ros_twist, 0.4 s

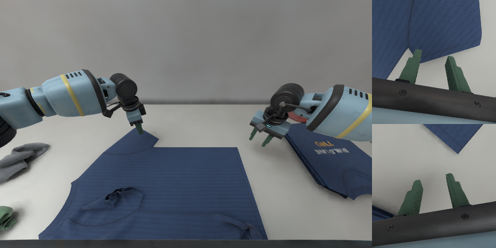R 514 -299 892, 0 1 -100, 64 77 1, 41. L 583 210 892, 0 -1 -100, 91 41 0, 41. Base. Head 0 46. Camera 192 0 1318, 70 0 -72, 0 -100 0

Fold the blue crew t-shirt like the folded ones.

right_twist: {linear: {x: -0.003, y: 0.052, z: -0.036}, angular: {x: 0.00, y: 0.00, z: -0.61}}
right_gripper: {position: 0.038}
left_twist: {linear: {x: 0.025, y: 0.011, z: -0.036}, angular: {x: 0.00, y: -0.01, z: -0.68}}
left_gripper: {position: 0.038}
cmd_vel: {linear: {x: 0.000, y: 0.000}, angular: {z: 0.000}}
head: {pan: 0.00, tilt: 0.00}
